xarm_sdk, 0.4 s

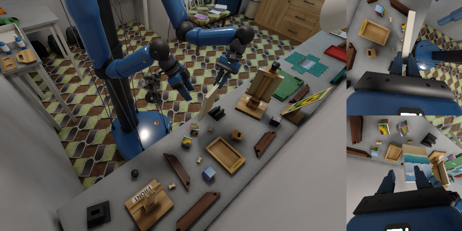R 473 -134 1107, 56 15 -82, -28 96 -1, 52. L 563 -8 1100, -12 -46 -88, -99 15 5, 15. Base. Camera 657 -647 1639, -27 55 -79, 88 48 3
right.set_servo_cartesian([473.1, -134.0, 1107.3, -179.1, 35.2, -163.3])
right.set_gripper_position(469)
left.set_servo_cartesian([562.7, -7.5, 1099.6, 176.5, -28.3, -96.8])
left.set_gripper_position(137)
base.move(0.0, 0.0, 0.0)

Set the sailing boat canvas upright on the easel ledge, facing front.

right.set_servo_cartesian([473.9, -138.5, 1106.4, -179.4, 35.3, -163.5])
left.set_servo_cartesian([563.5, -12.4, 1099.3, 176.4, -28.1, -96.8])
left.set_gripper_position(77)
base.move(10.3, -46.0, -10.5)
